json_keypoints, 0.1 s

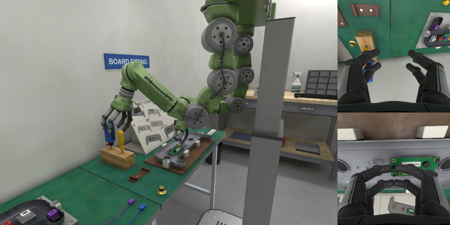R 352 -17 54, 9 -1 -100, 0 100 -1, 3, tips 18 -9 131, 18 10 131, -18 6 130, -18 -6 130. L 446 409 260, 33 19 -93, -2 98 19, 62, tips 18 39 147, 18 -39 147, -18 -39 147, -18 39 147. Base. Camera -146 925 519, 51 -82 -25, -85 -52 -1
{"right": {"points": [341.4, -16.4, 173.5, 351.5, -28.7, 54.0, 351.6, -5.6, 53.9], "thumb": [18.4, -9.0, 130.7], "index": [18.4, 10.2, 130.8], "middle": [-18.4, 6.3, 129.7], "ring": [-18.4, -5.9, 129.8]}, "left": {"points": [406.4, 386.7, 371.1, 445.3, 449.3, 267.8, 446.8, 368.6, 252.2], "thumb": [18.3, 39.4, 146.8], "index": [18.4, -38.7, 146.8], "middle": [-18.4, -38.8, 146.7], "ring": [-18.4, 38.9, 146.8]}, "base": [0.0, 0.0, 0.000]}

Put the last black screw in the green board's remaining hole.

{"right": {"points": [341.7, -16.6, 170.0, 351.8, -27.3, 50.5, 351.9, -7.3, 50.4], "thumb": [18.4, -5.0, 128.4], "index": [18.4, 3.9, 127.7], "middle": [-18.4, 2.8, 127.3], "ring": [-18.4, -2.6, 128.0]}, "left": {"points": [406.6, 386.9, 371.0, 445.5, 449.7, 267.8, 447.0, 368.4, 252.1], "thumb": [18.3, 39.2, 146.8], "index": [18.4, -39.1, 146.8], "middle": [-18.4, -39.2, 146.8], "ring": [-18.4, 39.3, 146.9]}, "base": [0.1, 0.0, 0.000]}
